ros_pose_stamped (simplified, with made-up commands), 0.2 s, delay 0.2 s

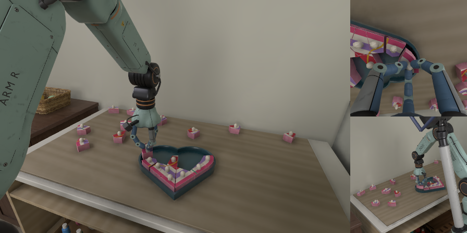R 463 5 77, 2 2 -100, 66 75 2, 8, tips 0 -11 143, 12 6 143, -10 5 143. Base. Camera -73 -270 452, 87 28 -40, 32 -95 2
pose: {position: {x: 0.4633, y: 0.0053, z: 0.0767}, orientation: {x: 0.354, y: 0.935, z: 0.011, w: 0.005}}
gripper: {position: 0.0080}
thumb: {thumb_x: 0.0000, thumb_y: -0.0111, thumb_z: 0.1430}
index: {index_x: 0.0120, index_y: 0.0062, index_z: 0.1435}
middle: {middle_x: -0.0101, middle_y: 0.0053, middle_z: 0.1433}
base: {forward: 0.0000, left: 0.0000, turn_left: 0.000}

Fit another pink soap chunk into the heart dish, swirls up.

pose: {position: {x: 0.4634, y: 0.0053, z: 0.0748}, orientation: {x: 0.354, y: 0.935, z: 0.011, w: 0.005}}
gripper: {position: 0.0002}
thumb: {thumb_x: 0.0000, thumb_y: 0.0028, thumb_z: 0.1345}
index: {index_x: -0.0120, index_y: -0.0048, index_z: 0.1265}
middle: {middle_x: 0.0127, middle_y: -0.0040, middle_z: 0.1282}
